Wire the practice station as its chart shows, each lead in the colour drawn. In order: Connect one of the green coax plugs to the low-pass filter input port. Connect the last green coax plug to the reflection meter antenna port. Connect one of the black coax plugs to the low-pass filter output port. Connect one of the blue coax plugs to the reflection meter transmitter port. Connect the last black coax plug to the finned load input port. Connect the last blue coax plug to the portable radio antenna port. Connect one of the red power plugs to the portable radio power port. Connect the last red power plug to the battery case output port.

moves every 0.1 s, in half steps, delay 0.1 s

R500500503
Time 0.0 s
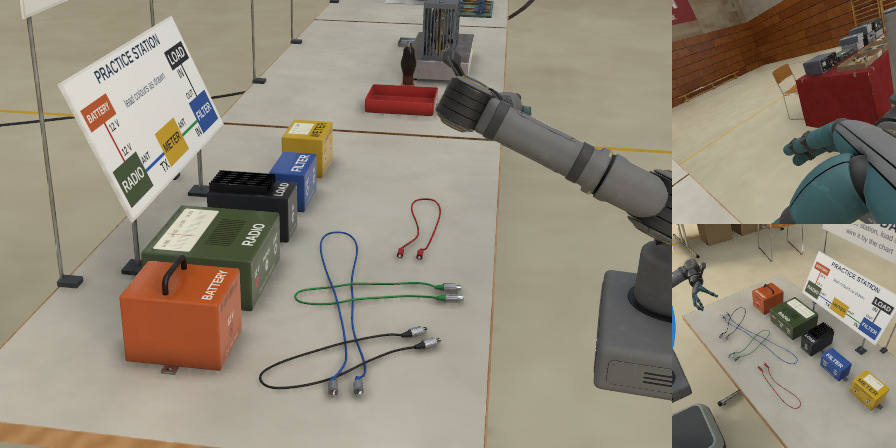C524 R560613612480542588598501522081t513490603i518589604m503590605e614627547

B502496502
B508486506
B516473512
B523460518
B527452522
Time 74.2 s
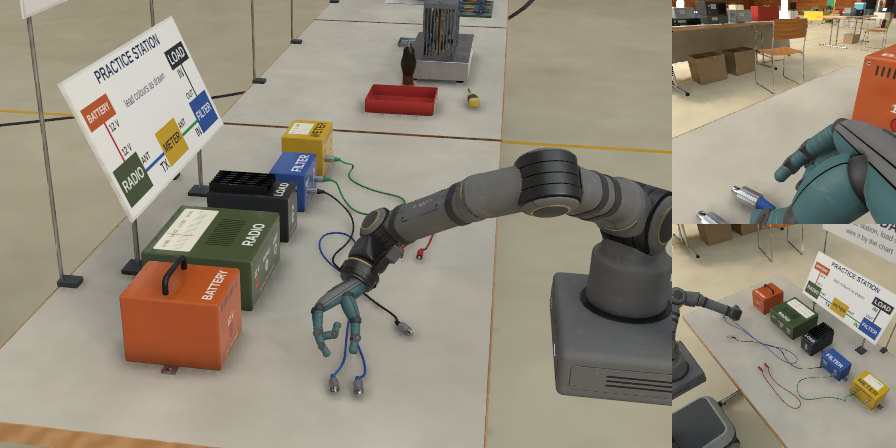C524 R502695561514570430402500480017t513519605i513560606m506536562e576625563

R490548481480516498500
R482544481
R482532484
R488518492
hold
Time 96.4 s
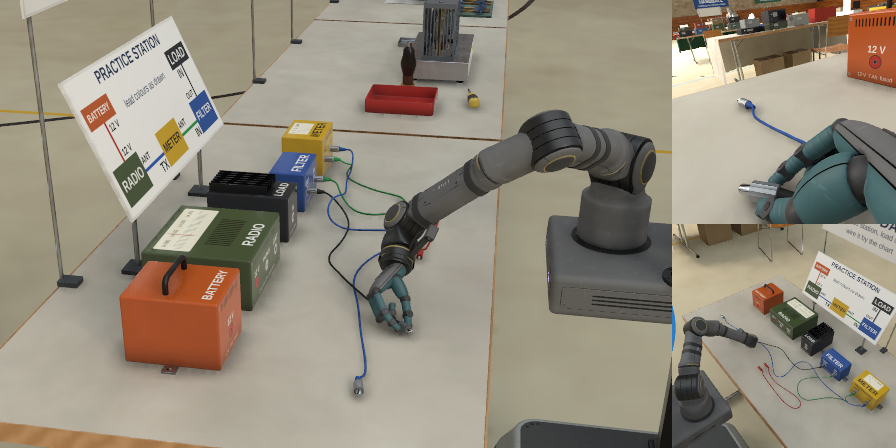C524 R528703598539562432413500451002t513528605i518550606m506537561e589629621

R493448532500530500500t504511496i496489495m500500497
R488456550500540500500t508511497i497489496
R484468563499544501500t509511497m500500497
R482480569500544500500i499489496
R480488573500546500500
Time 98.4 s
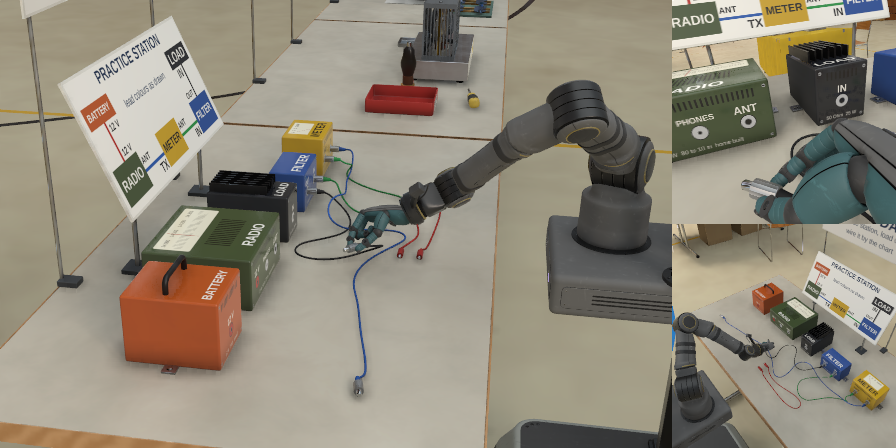C524 R509693655443561446432500573004t515528604i513551606m506538553e599617621

R479500567500546500500i502487495
R477500568500546500500t500516495i502484494
R477500568500546500500t500514496i501486495
R477502568501546499500t501516494i503485494
R477502568500546500500t501518493i503482493
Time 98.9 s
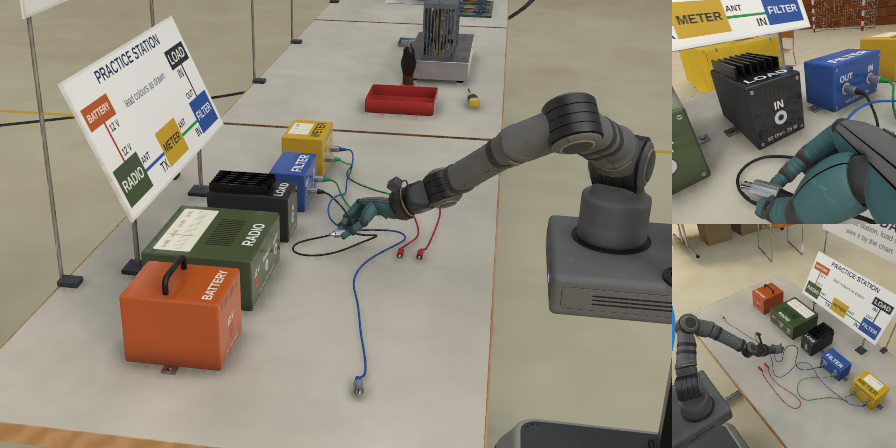C524 R503693671427561469462501592004t513528605i513551606m506538553e597621620

R474502568501546501500t502516494i503484494
R471502566501546501500t501512496i502487495
R468502563500546500500
R463504560500546500500t501511496i501488495
R455506551500542500500i501488496
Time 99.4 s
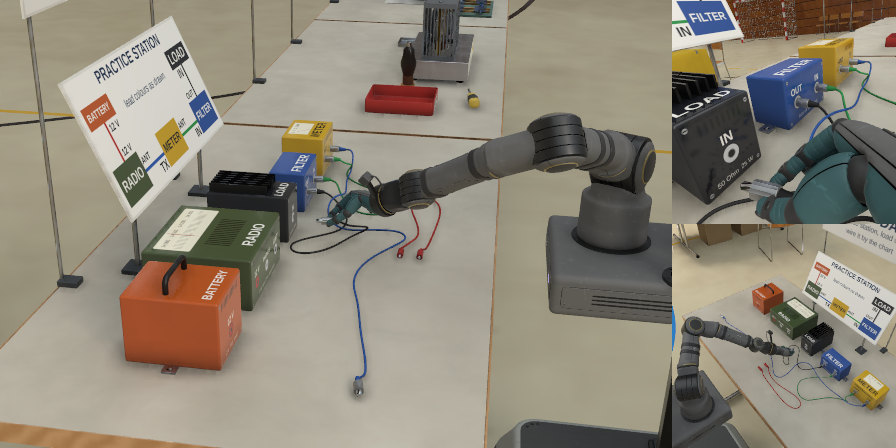C524 R497694687421562497497500600004t513528605i514551605m506538553e591629619

R451508537500536500500t501512496
R460508524500524500500
R472506513t501513496i502487495
Rt501512497i502488496
hold
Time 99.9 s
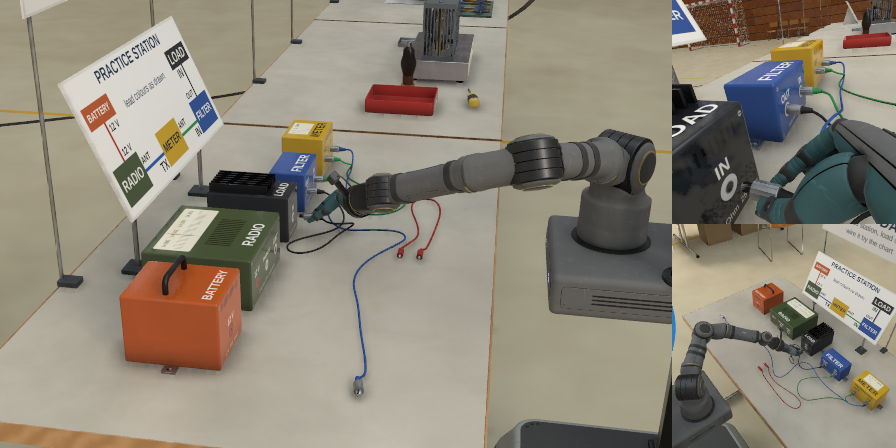C524 R488696694423562514518500598004t513528604i513551605m506538553e584639623

Rt501512496
hold
hold
R492500501500498494500
R483500501499496492500
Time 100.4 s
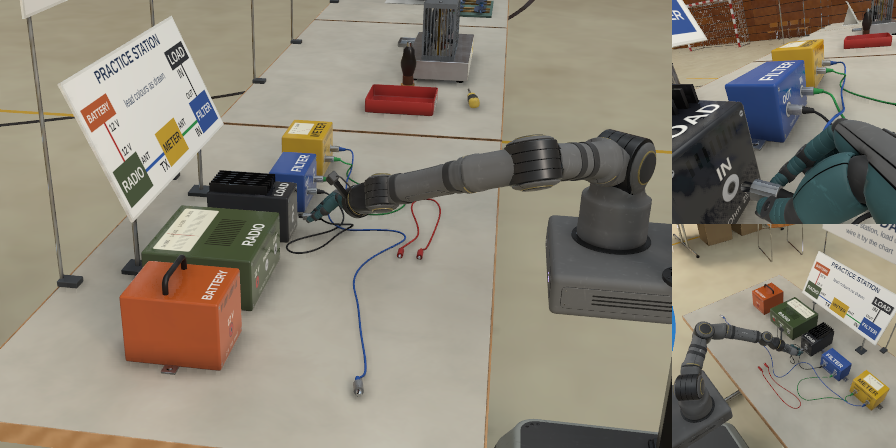C524 R488696694423562513517500599004t513528604i513551605m506538553e583640623

R480500504498496493500
R483500504498498496500
R487500502
R487500502
R484500500t502513496i502487495
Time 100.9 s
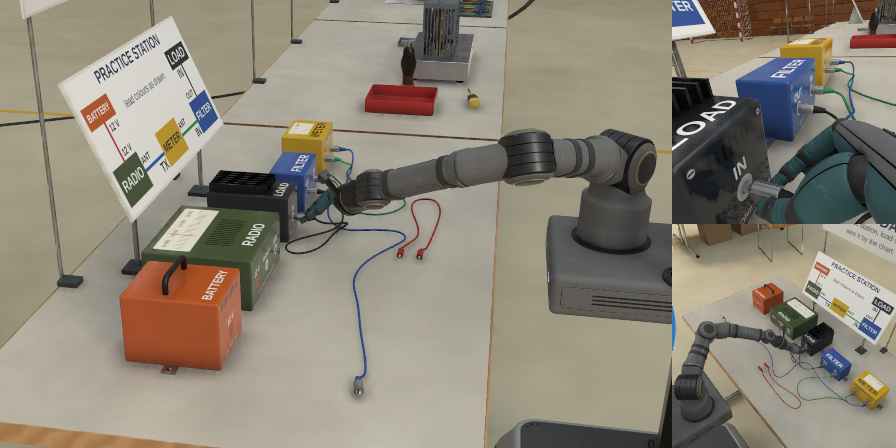C524 R485696694425565512516500599004t513528604i513551605m506538553e581639627

R483500498t503515495i503484494
R481500497t504518494i504482493
R480500498t504520492i504479491
R479498497t505522491i503477489
R477500496t506523490i501474487
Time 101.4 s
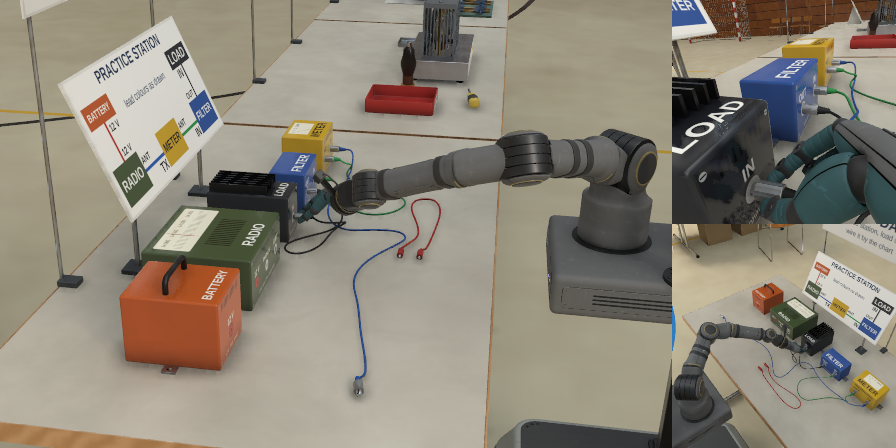C524 R483696694425565512516500599002t510530604i515551606m506538553e580640628

R480502496t509523490i504475488
R481502497t507523490
hold
hold
hold
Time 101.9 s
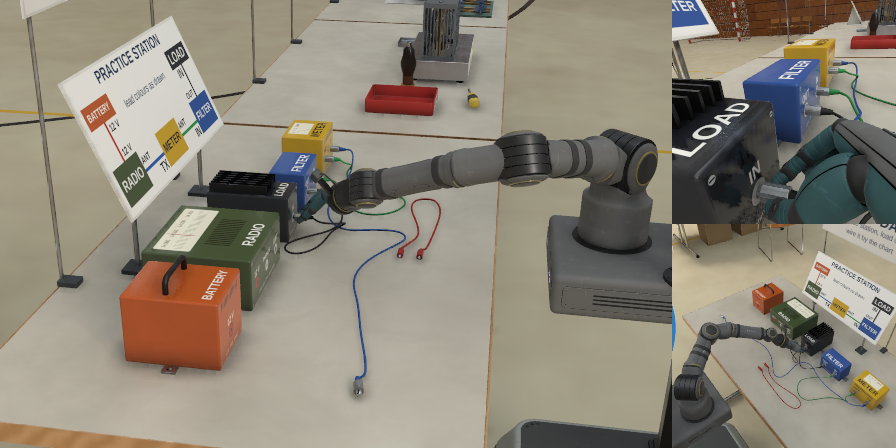C524 R482696694425565513517500599002t508531603i513552605m506538553e579640629

hold
R490502496t504511496i502486495
R493502499t501500500i500499500
R496500499t500499500i500501500
R499500501t500498500i500501500
Rt500498500i500501499
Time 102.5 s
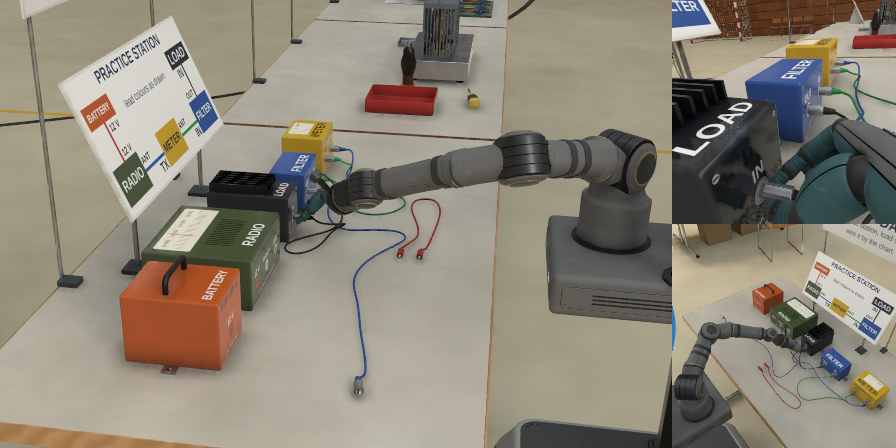C524 R481696694425565512516500599004t507530603i512555606m506538553e579640629

R504500501t500497500i500501499
R513502501t502493501i500504500m500498503
R523502501t504494501i500504500m500500505
R528504501t504495501i500502500m500500505
R528504501t503497501m500500505
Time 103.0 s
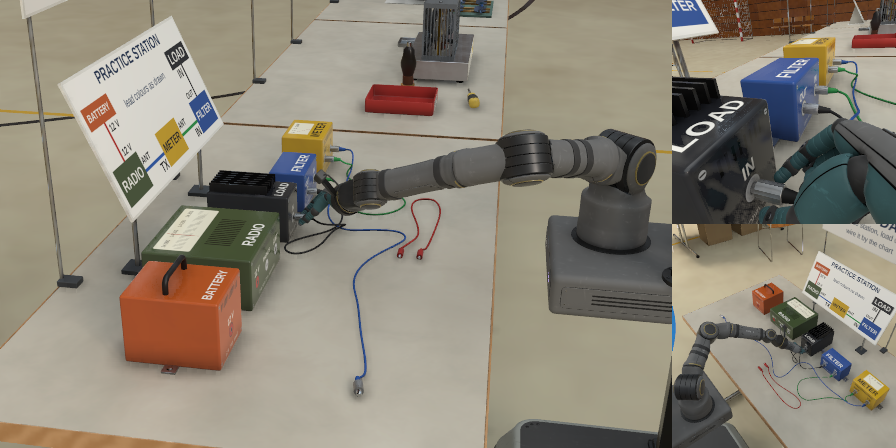C524 R484696694425565512515500599012t509523604i512559605m506537556e580639628

R520504502t502498500i500499500m499500504
Rm499499503
R503500503t501500500m500500503
Rm500500502
hold
Rt500502500i500497500
R499498501t500505500i500495500
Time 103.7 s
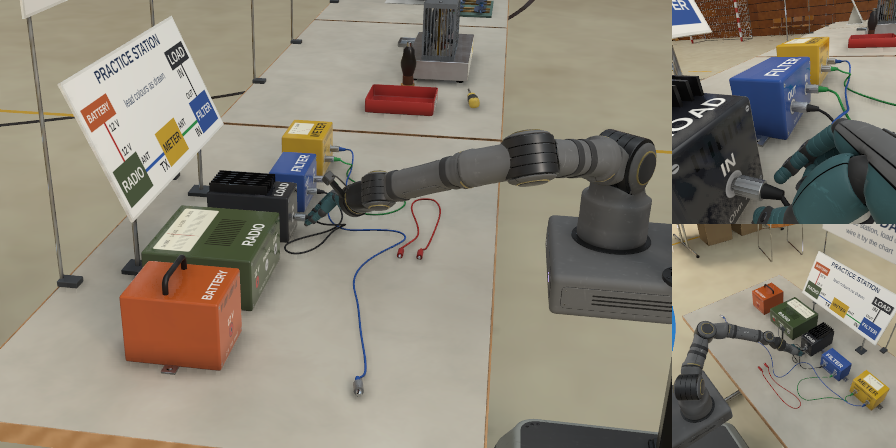C524 R487697694425565512515500599014t512521604i513558605m505537562e582638626

R497498503i500495500
R499498504t500504500i500495500
Rt500504500i500495500
Rt501504500i501494500
Rt501504500i501494500
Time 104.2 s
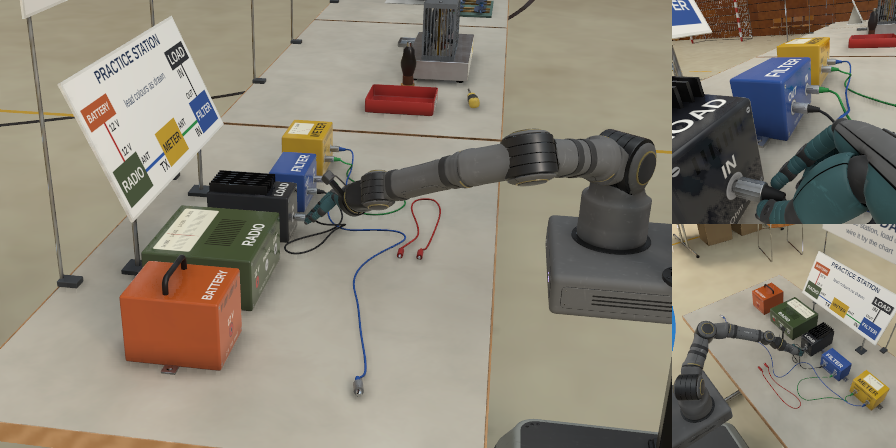C524 R487696694425565512515500599004t512527604i513551606m505537562e582638626

Rt500505500i501494500
Rt500502499i500497499
R497498500t500508497i501492496m500500498
R496498499t501513495i502487494m500500497e499494504
R493498499t502515495i503485494
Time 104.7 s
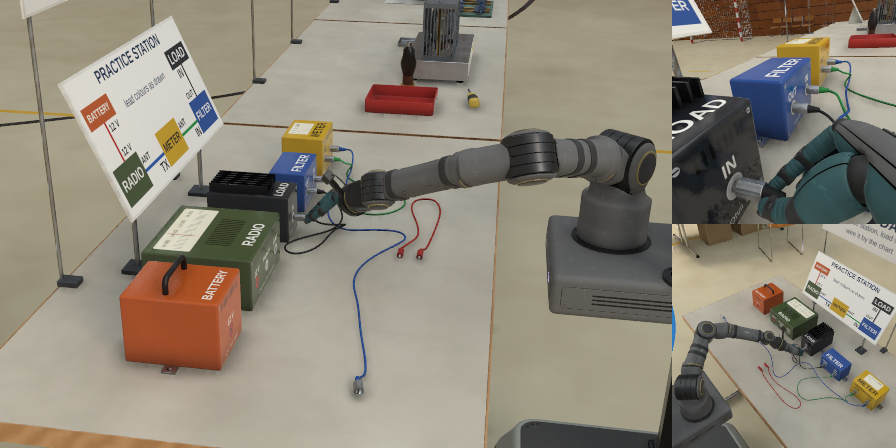C524 R487696694425565512515500599000t512529604i513548605m505537561e582638626

R490498496t502514495m500500497
R487500497t503516494i503483493
R483500495t503517493i503481491m500500497
R479500497t503518493
R477500496t504517493m500500497
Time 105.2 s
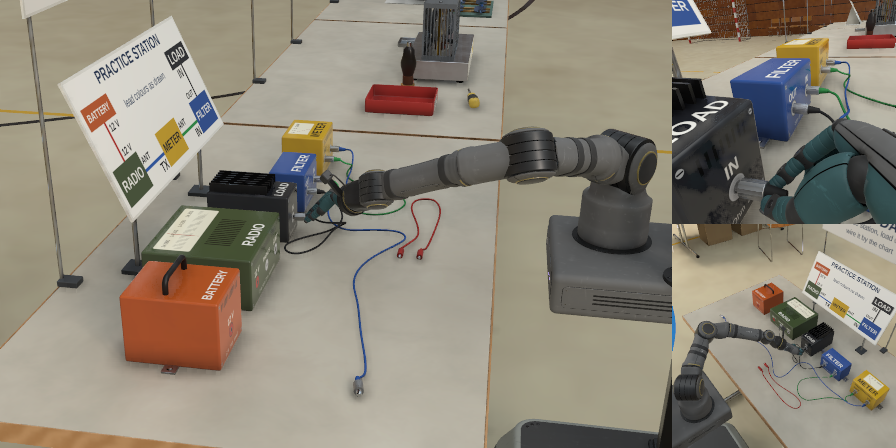C524 R486696694425565512516500599000t511531604i513548605m505537557e581638627

R474500496t504517493
R473502495
R474502493m500500498
R474502493
hold
hold
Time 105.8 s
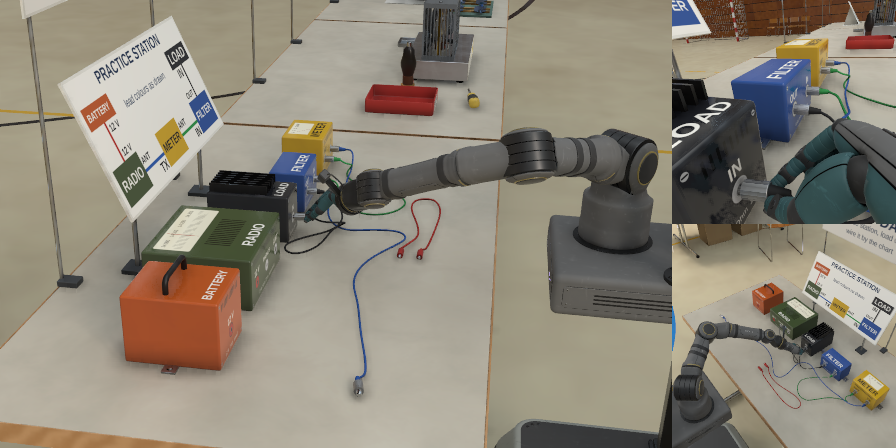C524 R486696694426566513517500598000t509533603i513549605m505537554e581638627

R484504494
R494504492
R495504493
R494504495
R490502496
R483502495
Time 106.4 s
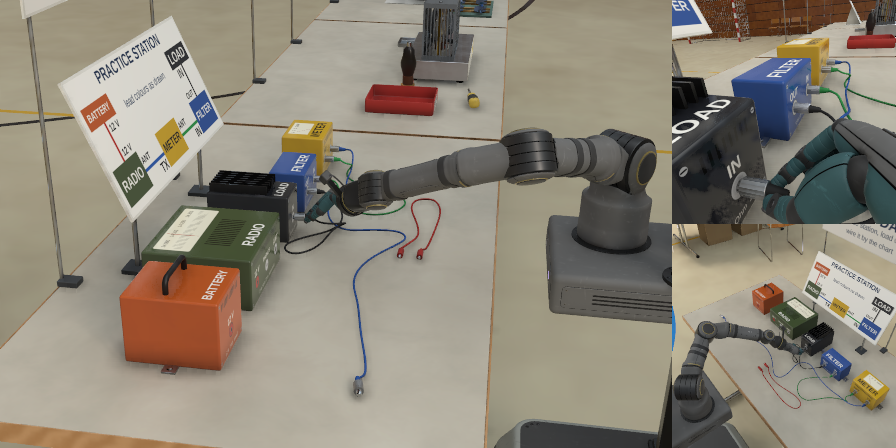C524 R486696694425565512516500599000t511532603i513549605m505537554e581638626

R478502494
R474502493
R470502492
R465502491
hold
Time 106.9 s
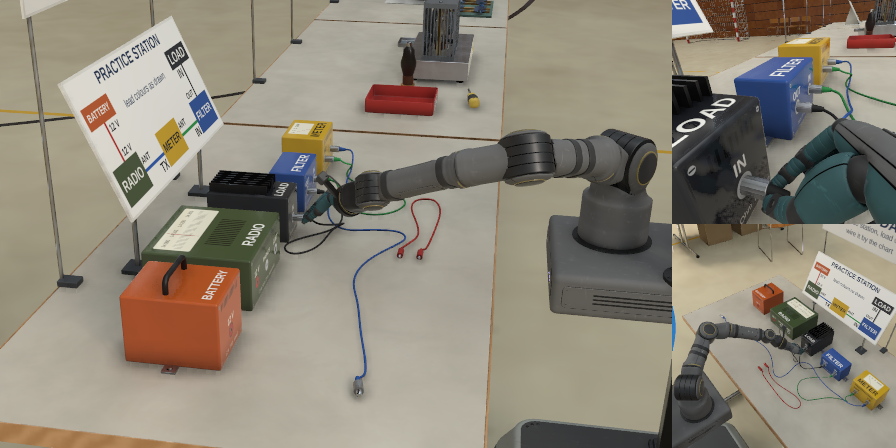C524 R485696694426566513517500599000t511532603i513549605m505537554e581639627

hold
hold
R484500497
R494500498
R503500500
R507500501
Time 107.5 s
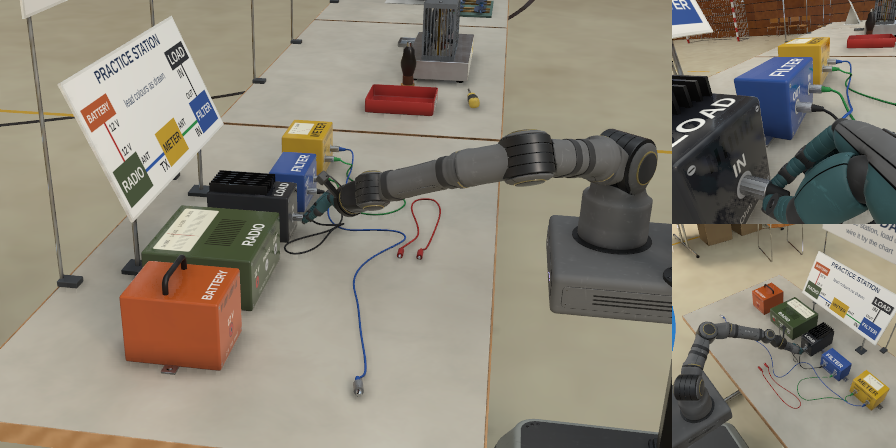C524 R485696694425565513517500599000t511532603i513549605m505537554e581639627

hold
R504498501
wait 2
R503496500t501513495i503485494m500501499
R503492500t500505499i501495499m500500499
R506486500t500499500i500501500m500499500
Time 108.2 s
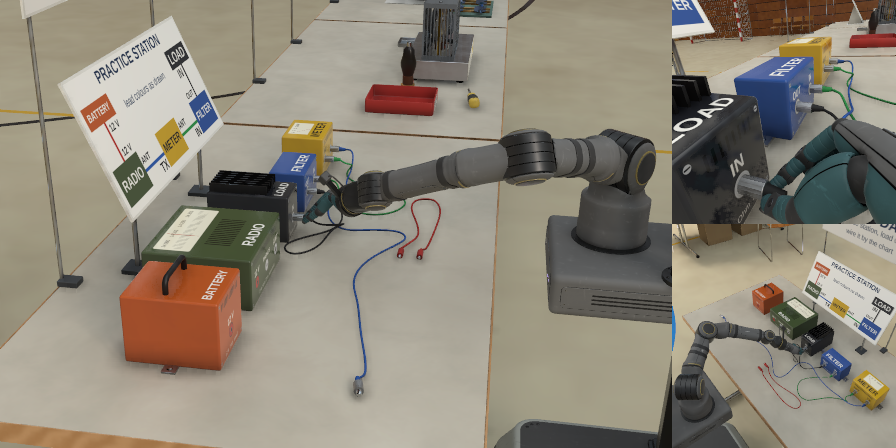C524 R485696694425565512516500599000t512531604i514548605m505538553e581638626

R514476499t500499500i499501500m500499501
R532466497t500498499i499501499
R549460493t500497500i499503500
R563460489t501491501i500509500m500499503
R569466489t501490501i500510500m500500506
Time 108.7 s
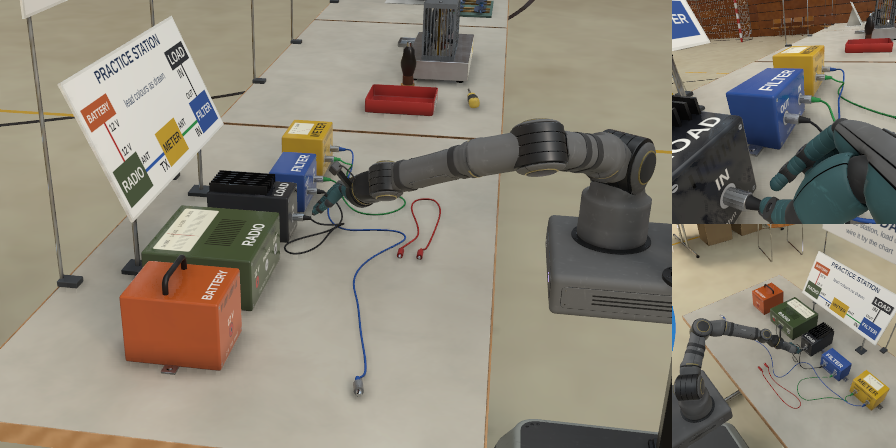C524 R492690693425565511515500599003t512529603i513551605m505537554e585633624

R558476492
R539486495t500495500m500500503
R520494499m500500503
Rm500500503
R501498501
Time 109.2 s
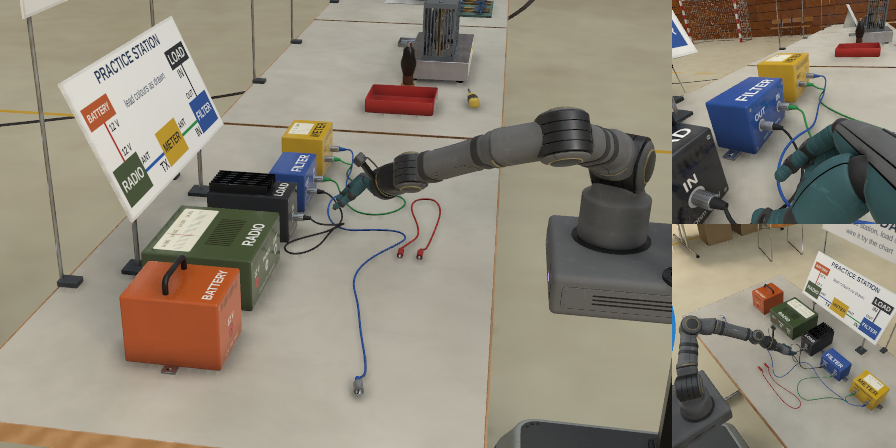C524 R502686691425565511515500599016t513519604i513560605m505536560e594627619

hold
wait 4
R499500504
hold
hold
hold
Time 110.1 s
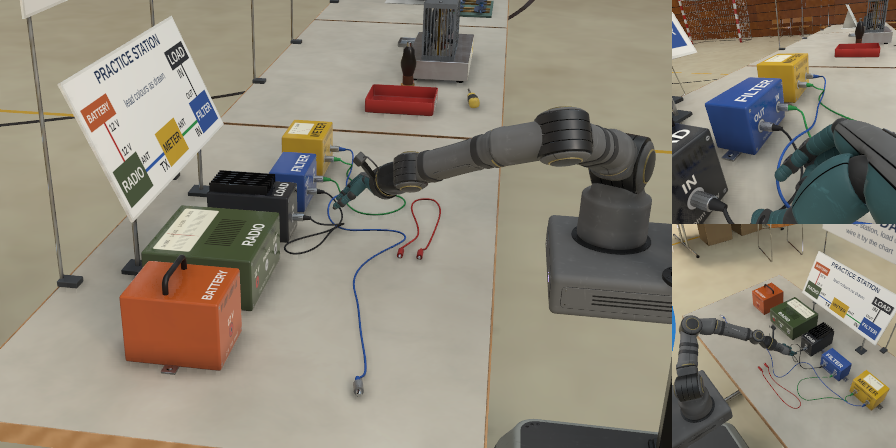C524 R502686691425565512515500599017t513519604i513560605m505536562e594626619

R500498500
B500506500
B500517500
B500531500
B500542500
B499552500
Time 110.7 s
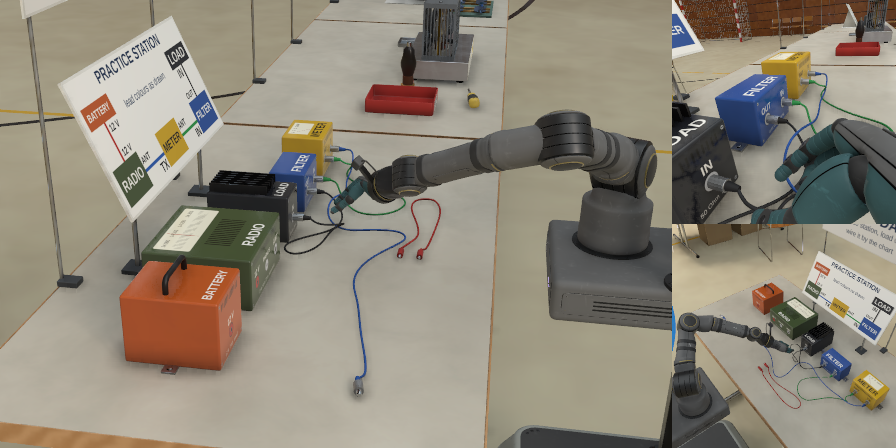C524 R500686683425565511515500599017t513519604i513560605m505536562e593626613

B499560500
B499565500
B500567500
B500567500
B500565501
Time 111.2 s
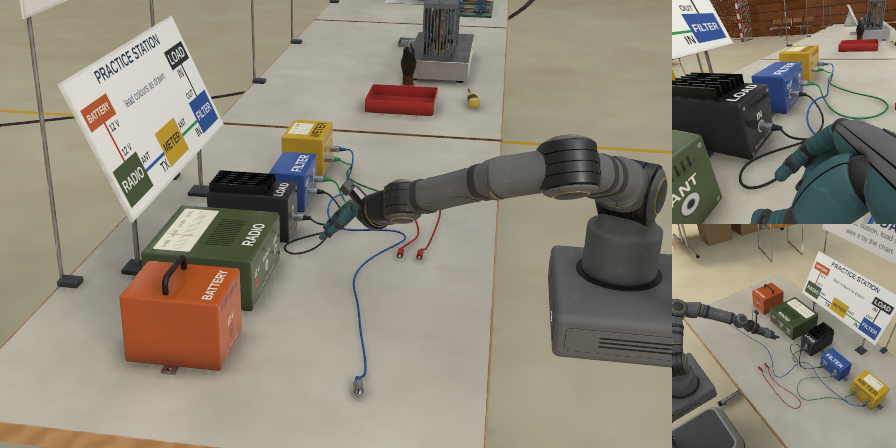C524 R495686651425565512515500599017t513519604i513560605m505536562e588626582

B500560501
B500552500
B499542500
B499531500
B500518500
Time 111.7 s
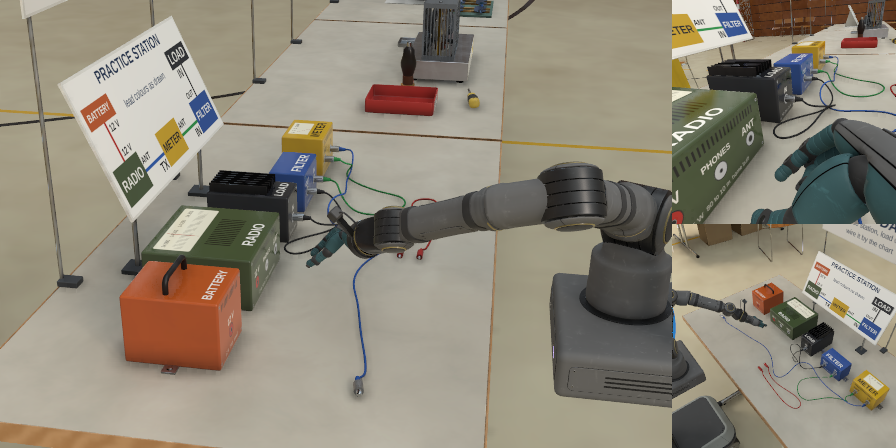C524 R490686624425565512515500599017t513519604i513560605m505536562e583626554

hold
hold
R500500503
hold
hold
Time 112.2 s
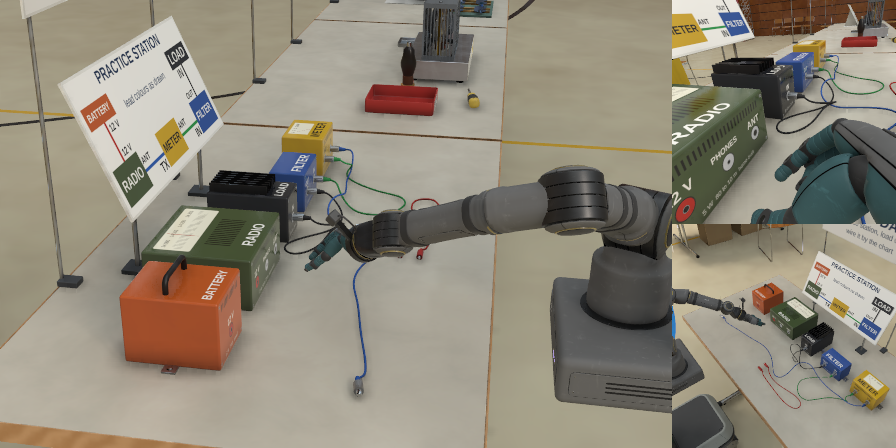C524 R490686622425565511515500599017t513519604i513560605m505536562e582626549

hold
R505500488
R510502474500498500500
R516504461500486500500
R519506458500472500500
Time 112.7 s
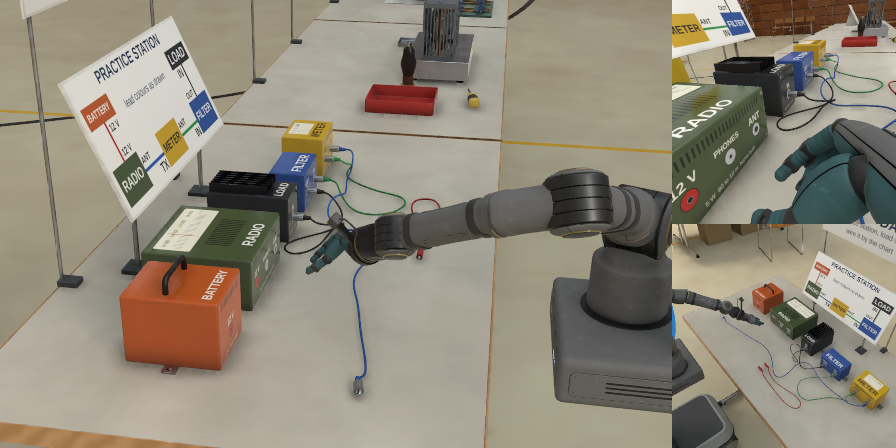C524 R491686618425565511514500599017t513519604i513560605m505536562e583627548

R518506455499462501500
R518506452499458501500
R520506451499456501500
R520506451499456501500
R520506451499456501500
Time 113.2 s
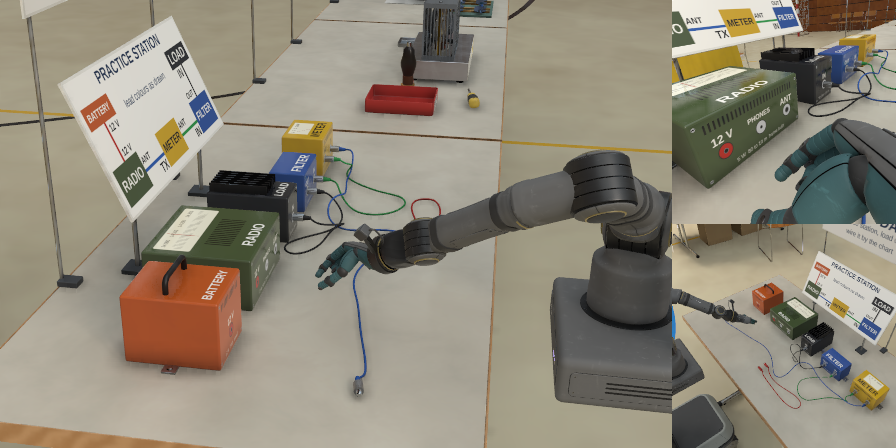C524 R495687607424564488484500599017t513519604i513560605m505536562e590620547

R518506449499456501500
R517506451500456500500e508474518
R518508452500456500500
R518508452499456501500
R518506449499456501500
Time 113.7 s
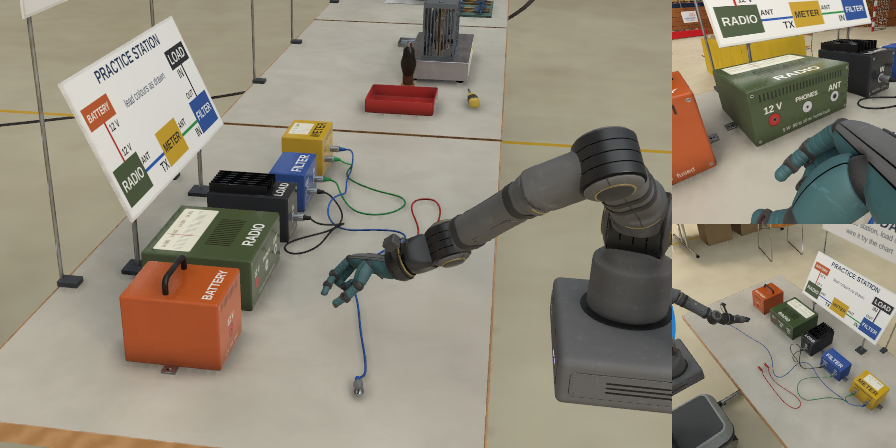C524 R499689594432564463452500588017t513519604i513560605m505536562e593613551

R517506451499456501500
R517506451499456501500
R515506449497454500500
R515506449497456500500
R515506449497456500500
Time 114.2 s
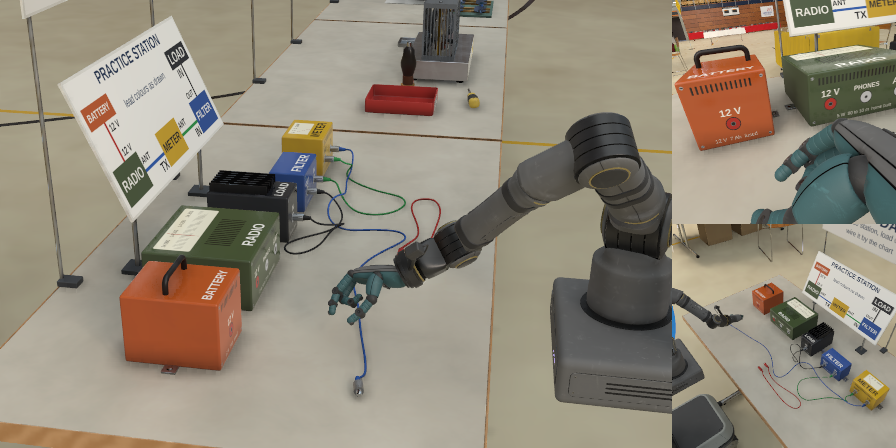C524 R504690582448563442425500566017t513519604i513560605m505536562e591610555

R517506451497456500500
R515506449497456500500
R517508448497456500500
R515510449499456501500
R515512449500456500500
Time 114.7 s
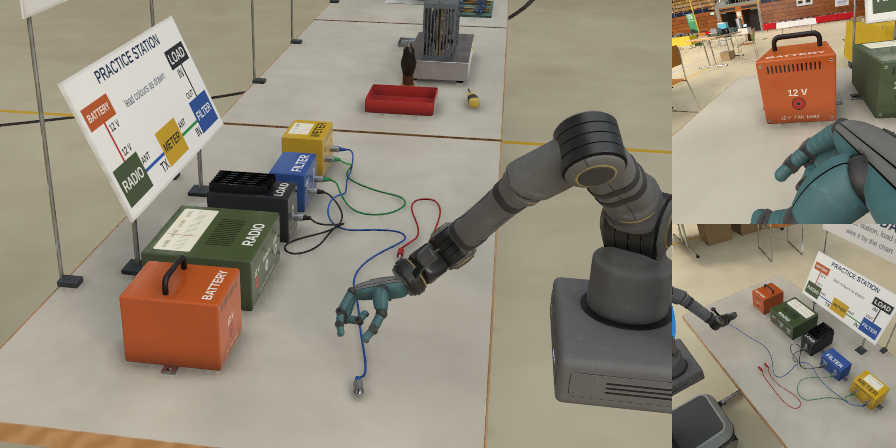C524 R508692569471561427407500537017t513519604i513560605m505536562e588610558

R514512448500456500500
R514516451497456500500
R507528458497458500500
R501540469497462500500
R490548475499474499500
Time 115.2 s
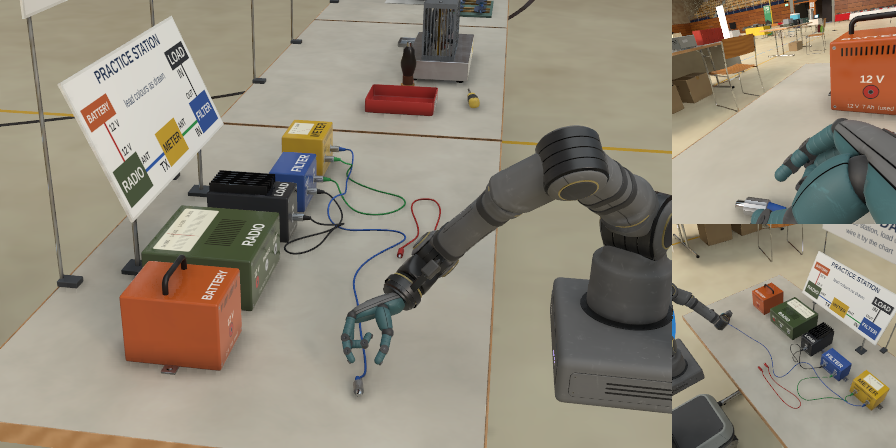C524 R512697558496561421400500504017t513519604i513560605m505536562e582616558

R482546481
R482532487
R487518494
R494506498
R497502500
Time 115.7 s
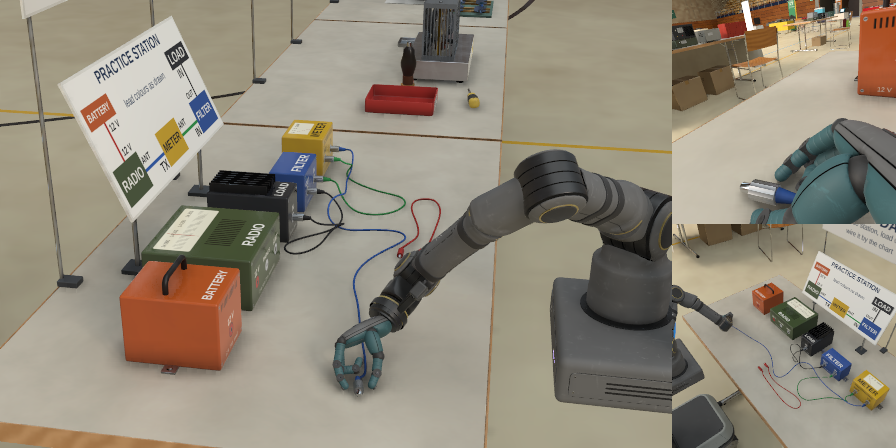C524 R509704554503560420400500496017t513519604i513560605m505536562e576624557

hold
Ri499500500
hold
Rt499502500i499499500
R500500500t499505500i499496500
Ri500496500
R500500500t499504500i500496500
Rt499504500i500495500
Rt499504500
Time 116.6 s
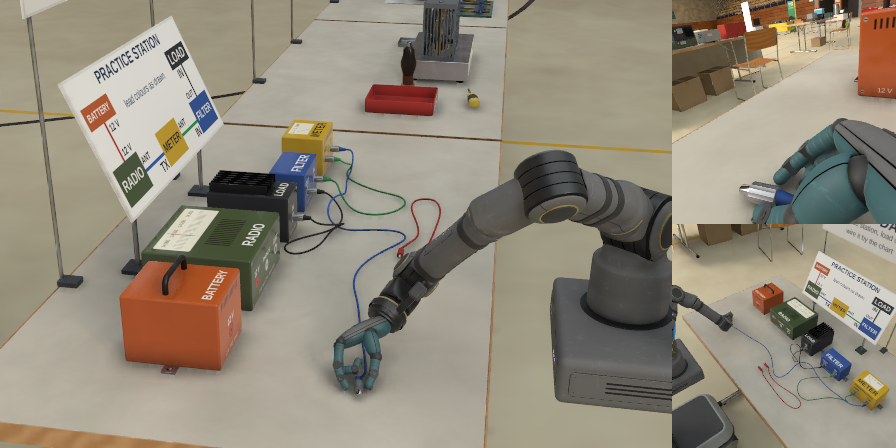C524 R508704554503560420400500496011t513523604i513557605m505536562e575624557

Rt499504500i500495500
Rt499504500i500495500
R500498500t499504500i500495500
R501486501t499501500i500498500
R500470506500504500500t501510497i502490497m500500499
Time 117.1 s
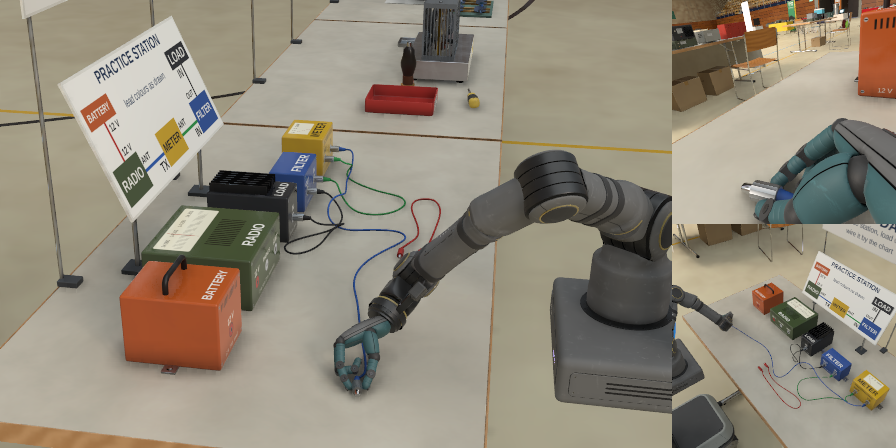C524 R508704554503560420400500496005t513526605i513552606m505536562e576624557

R497452521500516500500t502518493i503482492m500500497
R494444543500528500500t502515494i503485494
R491450567500538500500t501511496i502490496m500500497
R488466583500544500500m500500497
R486480592500546500500
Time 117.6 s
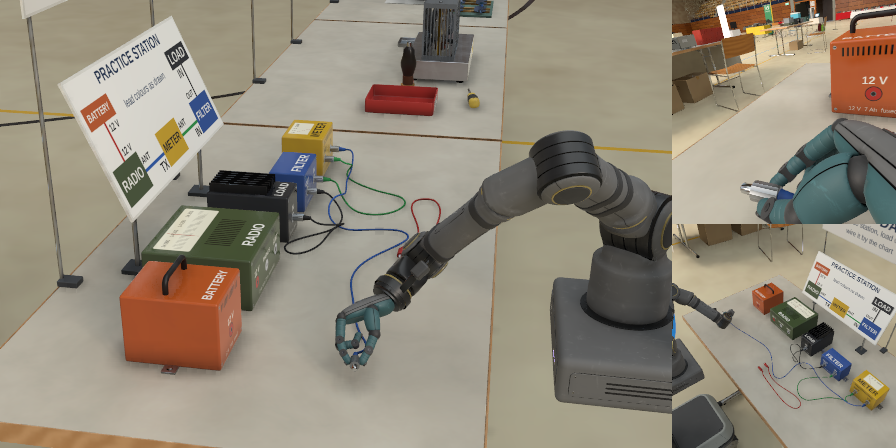C524 R507695560492560421401500510003t513528604i514550605m505537559e581616558

R487490593500546500500t501510497m500500497
R486494594500544500500
R486498594500544500500
R486500594500544500500m500500498
R487500593500546500500
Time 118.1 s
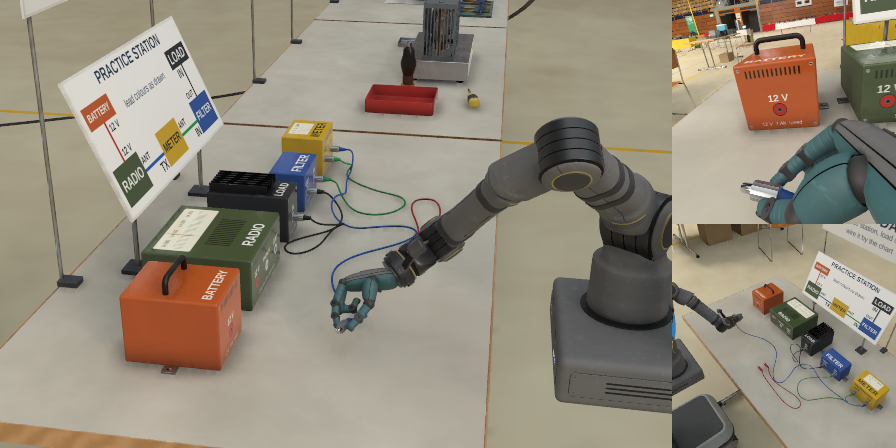C524 R503692581465560428410500544003t513528604i514551605m506537556e581613561

R485500593500546500500
R485498593500546500500t502510497m500501498
R485500593500544500500
R485500593501544501500t502513496i502487495
R483500592501546501500t501510497i501490497
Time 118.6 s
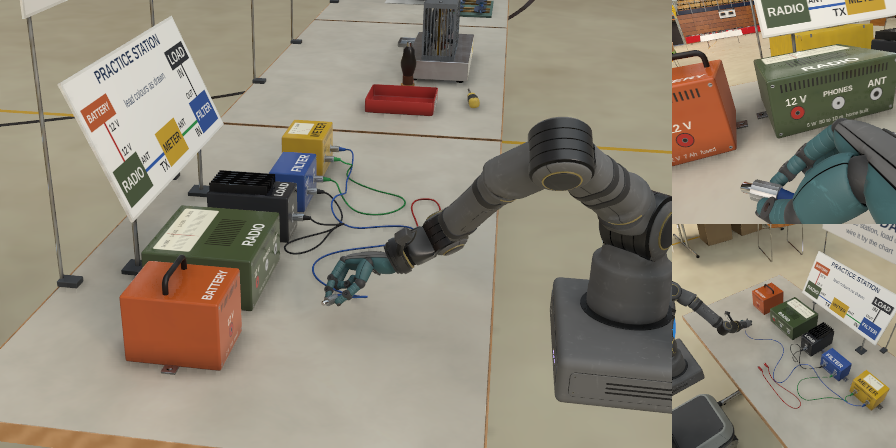C524 R499692602442560445431501572004t513528604i514551605m506537553e579614563

R484500590500546500500t502513496i502487496
R484498590500546500500t502516494i502485494e483520501
R483498592500544500500t502518493i503482492
R482500590501544501500t502520492i503480491
R482500590500546500500t502522491i504478490
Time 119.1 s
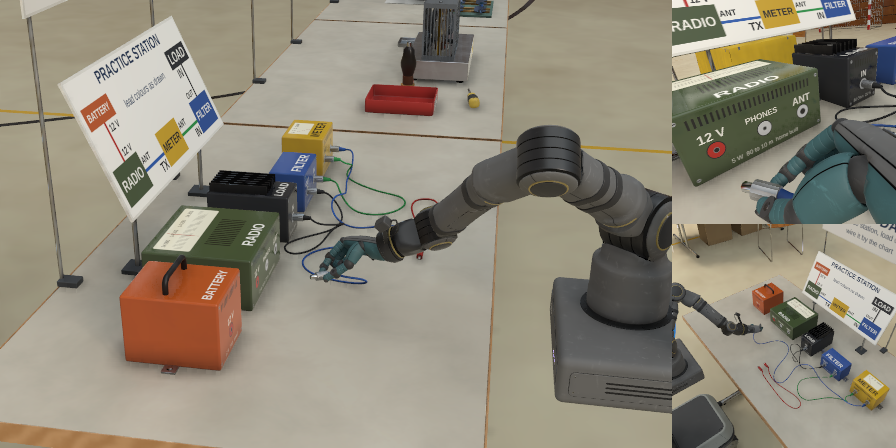C524 R495692624427560468460500592003t514528604i513550605m506538553e575618564

R483502589500546500500t503523490i504477489
R482502590500546500500
R480508589500544500500
R476512585501544499500
R462514568503540500500
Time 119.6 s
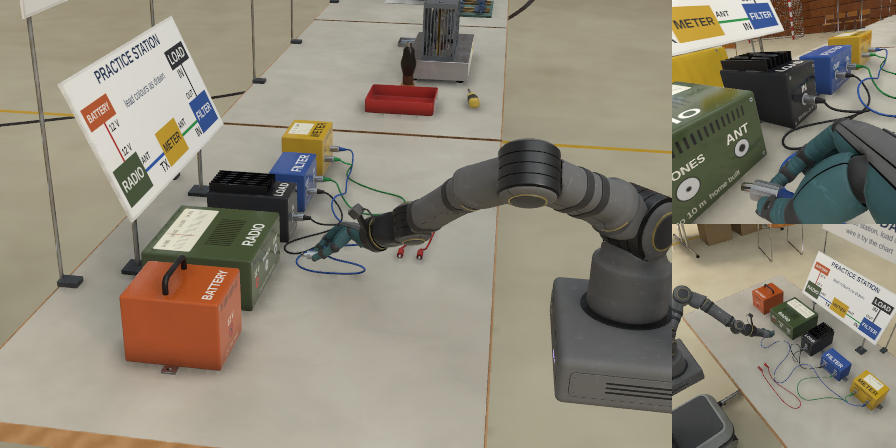C524 R491693645420560495494501600003t514528604i513550605m506538553e569624568

R448514547503536500500
R452512524501522501500
R469508510
R488504505
R496500502500500500500t501516494i503484493
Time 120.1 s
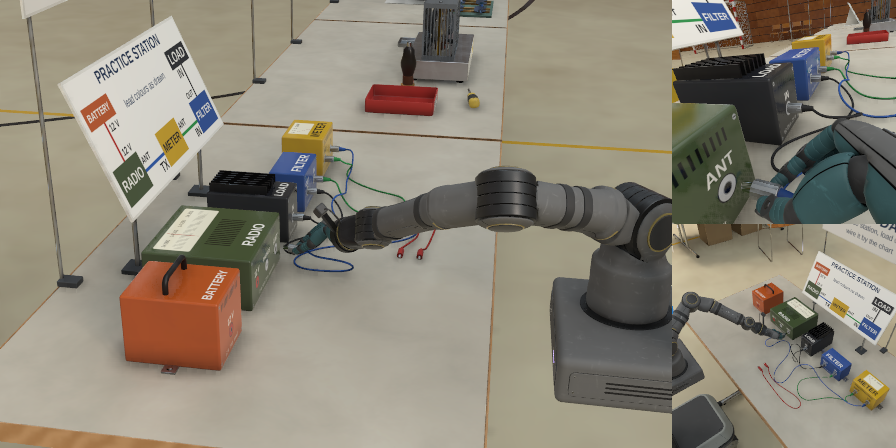C524 R482696656421560514517500599003t514528604i513550605m506538553e563635571

Rt501509497i502490497
hold
Rt500510497
R499500501
R492502501498498496500
